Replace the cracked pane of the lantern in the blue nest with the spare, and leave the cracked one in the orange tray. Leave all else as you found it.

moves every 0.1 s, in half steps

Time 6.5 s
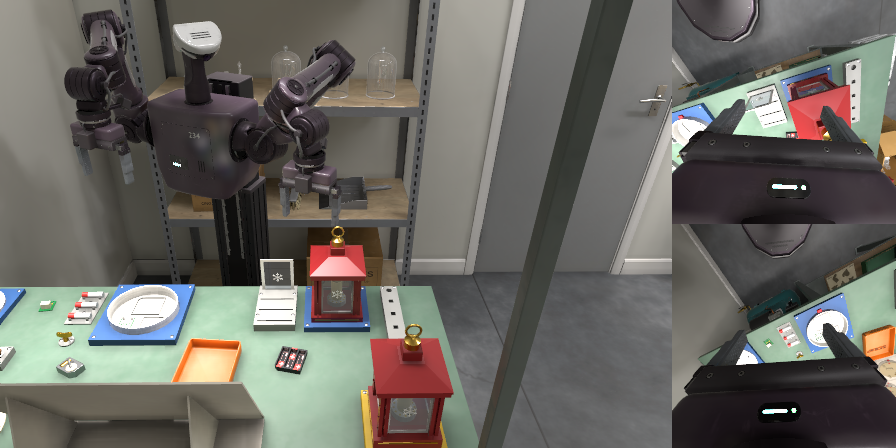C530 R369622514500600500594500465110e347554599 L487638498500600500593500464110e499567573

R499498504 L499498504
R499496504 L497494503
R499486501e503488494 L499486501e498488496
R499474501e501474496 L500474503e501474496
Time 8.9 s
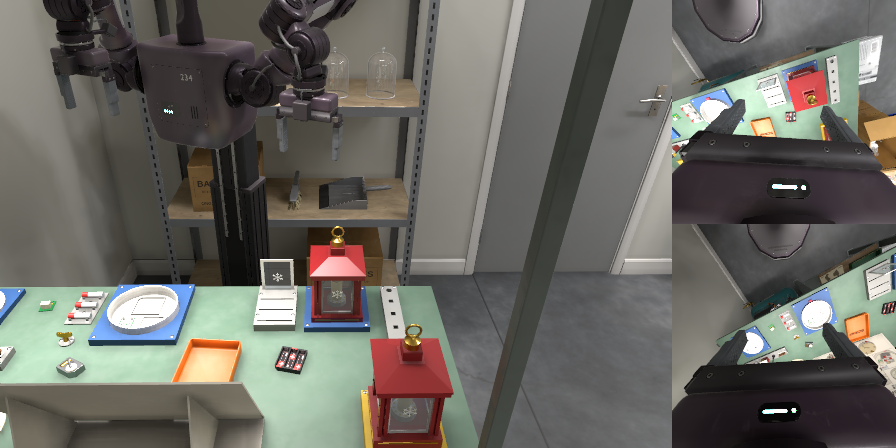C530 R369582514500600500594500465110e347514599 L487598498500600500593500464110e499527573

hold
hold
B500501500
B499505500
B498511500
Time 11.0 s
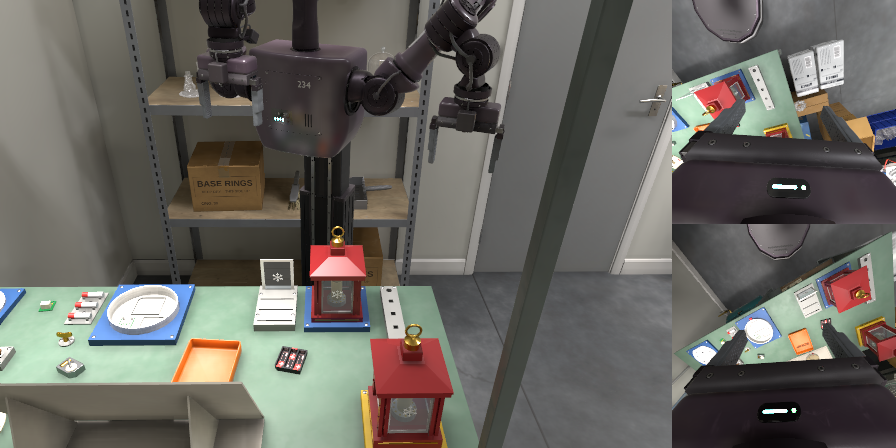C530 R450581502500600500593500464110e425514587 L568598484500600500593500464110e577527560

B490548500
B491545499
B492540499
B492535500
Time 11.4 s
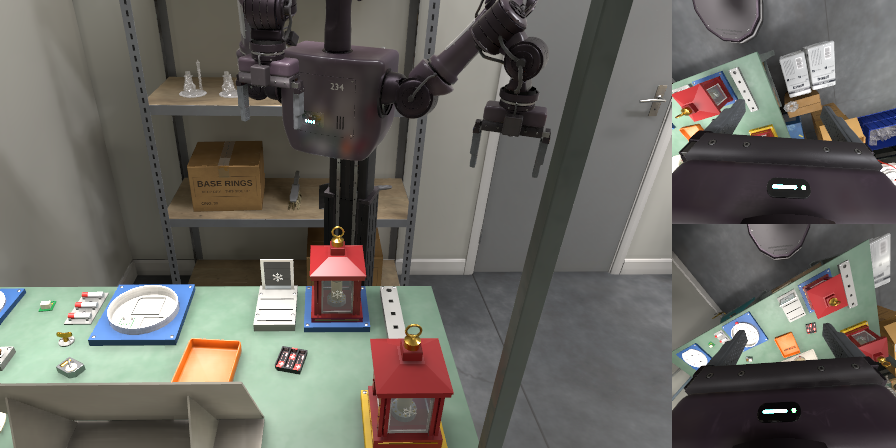C530 R470582498500600501593500464110e446514584 L588598481500600500593500464110e597527556

B493530500
B495526500
B496520500
B497513500
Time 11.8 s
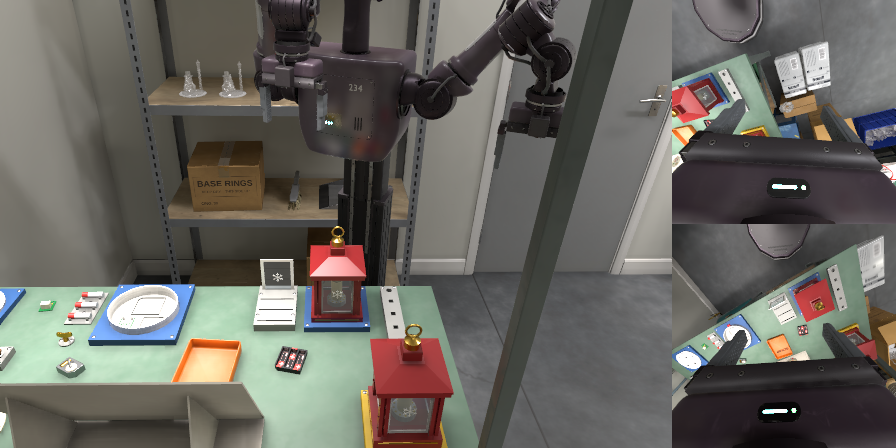C530 R481581497500600500593500464110e457514582 L598598479500600500593500464110e609527555

B499507499
hold
hold
hold
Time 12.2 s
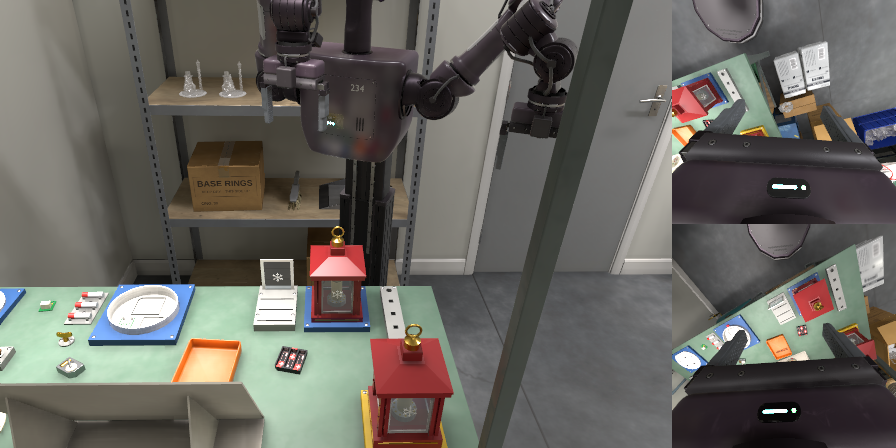C530 R480582496500600500593500464110e459514582 L598597479500600500593500463110e611527554

hold
hold
hold
hold
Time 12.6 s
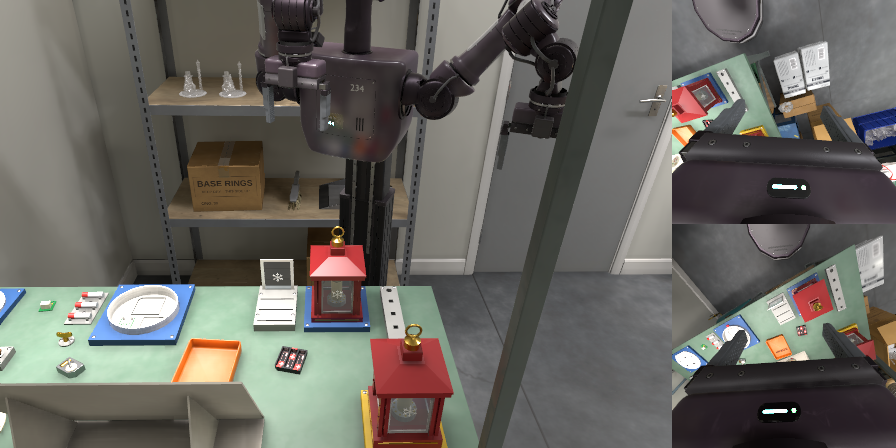C530 R481581496500600500593500464110e459514582 L599598479500600500593500463110e611527554

hold
hold
hold
R492510503500506500460 L483504504497506503460
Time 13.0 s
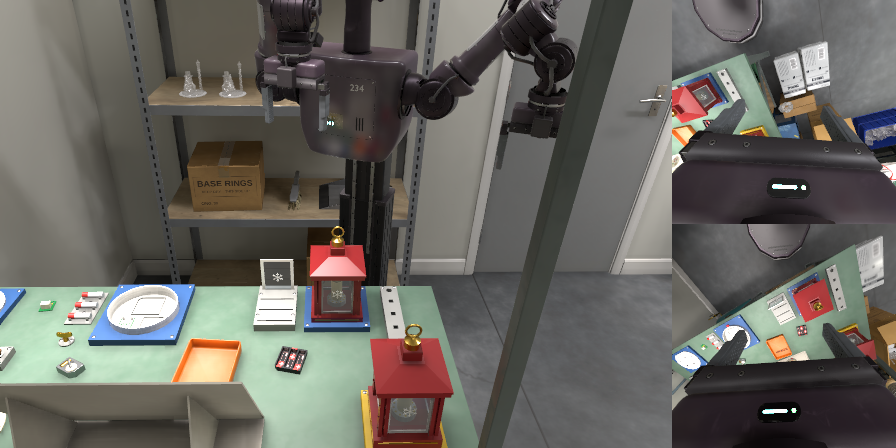C530 R481582496500600500593500463110e459514582 L598598479500600500593500463110e611527554

R484522499500514500460 L468510503495512506460
R476536497500524500460 L446516502493520510460
R466548496500530500460 L429520500491526513500
R460554493500532500460 L419524502489528515500
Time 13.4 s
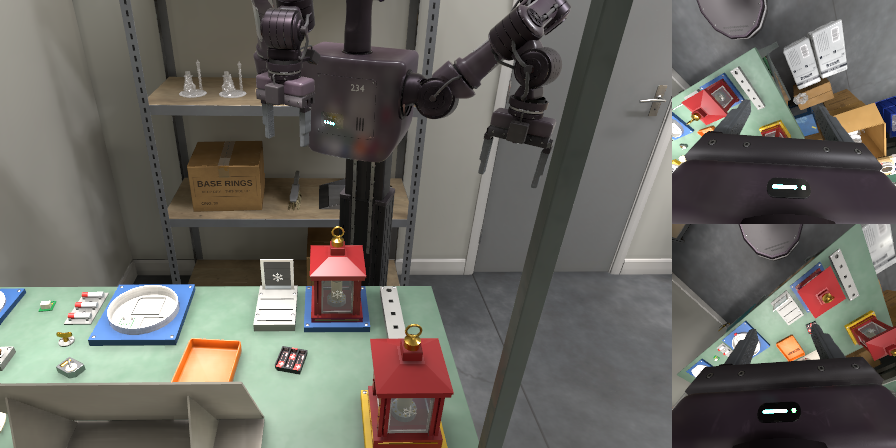C530 R475591495500600501584501446071e455515579 L586602478491599495585505448087e616531554

R459556495497534500460 L417524502489530515464
R459556495497536500460 L417524502488530516500
R460556496500536500463 L415526504489530517500
R462558495500536500500 L415526504489532517500
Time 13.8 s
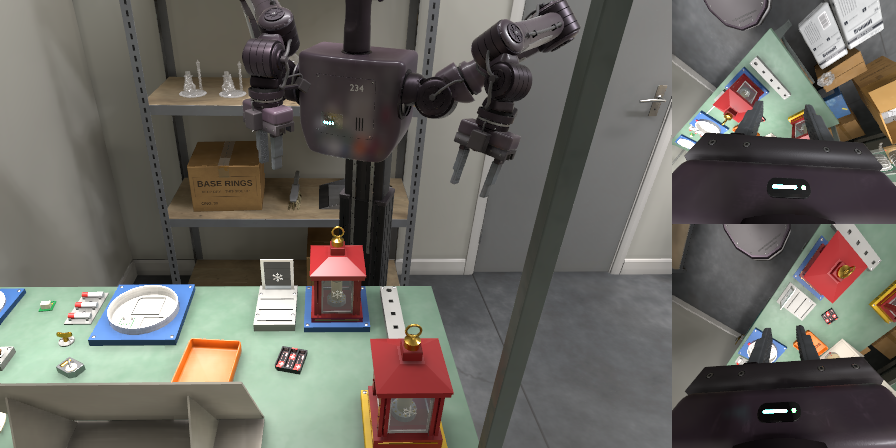C530 R466604493500600501566500425027e448518574 L567608478478597490570509429059e623539551

R461556492500534500500e462526465 L418524504489530515500
R460556493500534500500e456532462 L418524504489530515500
R459556495499536501500e459532468 L415524504489530517500
R460556496499536501500e458536466 L415524504489530517500
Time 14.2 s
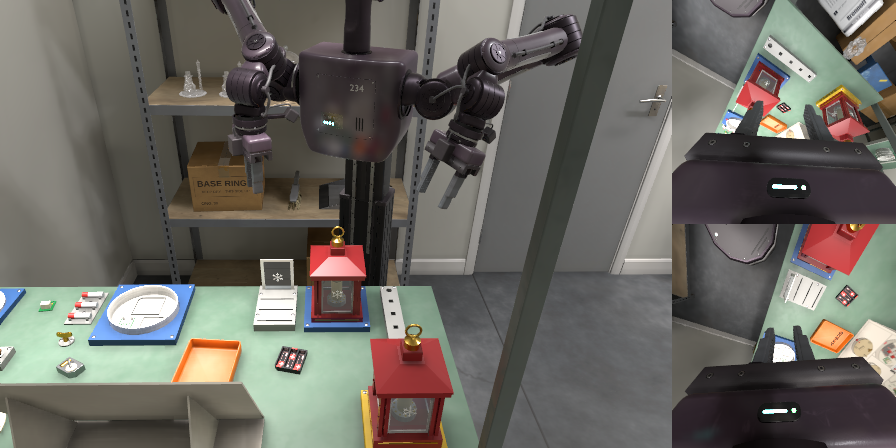C530 R457617491500600500544500410026e438524567 L548614478464593490550510414059e625546544

R463556496500534500500e452544464 L417524505488532516500
R462556495499534499500e449552464 L420524505488530516500
R461556492497536500500e449558467 L418526506489530515500
R463554493499534501500e455558469 L417524505489530515500
